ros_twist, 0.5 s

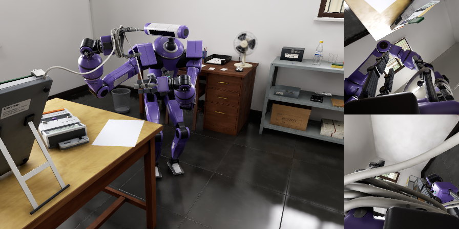R 581 -291 1215, 36 93 13, 12 9 -99, 101. L 513 -278 972, -36 -92 -13, 87 -38 31, 63. Camera 1815 -474 1376, -88 26 -40, 28 96 1

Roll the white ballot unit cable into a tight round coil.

right_twist: {linear: {x: 0.000, y: 0.000, z: 0.000}, angular: {x: 0.00, y: 0.00, z: 0.00}}
right_gripper: {position: 0.104}
left_twist: {linear: {x: -0.001, y: -0.006, z: 0.011}, angular: {x: -0.09, y: -0.25, z: -0.04}}
left_gripper: {position: 0.064}
